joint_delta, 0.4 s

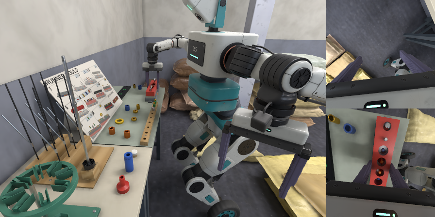R joints 79 91 -84 135 -94 87 -30, 294 -359 57, 0 -1 -100, -96 28 0, 56. L joints 107 126 -90 127 -90 107 -134, 179 520 116, 0 0 -100, 71 -71 0, 128. Torso joints 232. Base. Camera 450 772 450, -18 -88 -44, -98 19 1

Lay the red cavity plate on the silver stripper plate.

R497500499500497497501510 B500500500
